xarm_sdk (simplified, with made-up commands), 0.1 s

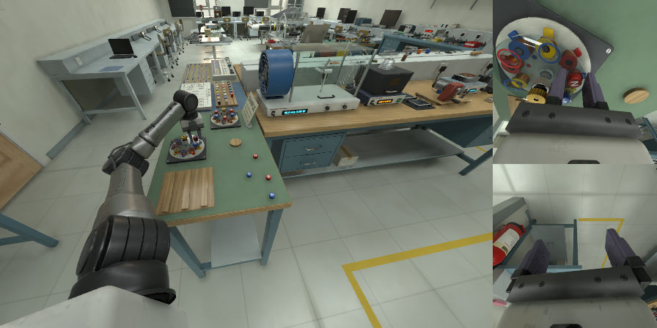R 363 -514 236, 0 0 -100, 0 100 0, 94. L 194 775 53, 0 0 -100, 100 6 0, 30. Base. Head 69 45. Camera 189 76 511, 25 67 -70, 93 -36 0
right.set_servo_cartesian([363.4, -513.7, 236.5, -180.0, 0.0, -180.0])
right.set_gripper_position(850)
left.set_servo_cartesian([193.5, 774.5, 53.1, -179.9, 0.2, 93.7])
left.set_gripper_position(275)
base.move(0.0, 0.0, 0.0)
head.move(69.1, 44.6)

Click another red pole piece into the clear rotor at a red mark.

right.set_servo_cartesian([363.3, -513.7, 236.3, -179.9, 0.0, -180.0])
left.set_servo_cartesian([193.5, 774.5, 60.1, -179.9, 0.2, 93.7])
left.set_gripper_position(374)
base.move(0.2, 0.0, 0.0)
